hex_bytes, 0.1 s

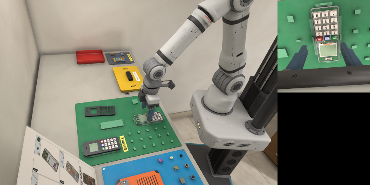R 93 603 623, 0 100 0, 29 0 -96, 70. Camera 645, 6 62 78, 100 -9 0

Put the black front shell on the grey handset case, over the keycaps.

7187A780C7FF8008245E0
